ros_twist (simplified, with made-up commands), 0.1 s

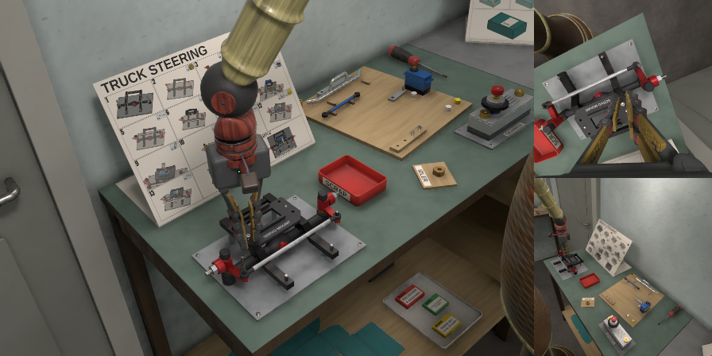R 437 446 960, 0 0 -100, 28 96 0, 13. Base. Camera -200 773 1621, 68 -40 -61, -55 -83 -7

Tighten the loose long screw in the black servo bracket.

twist: {linear: {x: -0.004, y: -0.009, z: 0.001}, angular: {x: 0.00, y: -0.02, z: 2.05}}
gripper: {position: 0.008}
cmd_vel: {linear: {x: 0.000, y: 0.000}, angular: {z: 0.00}}
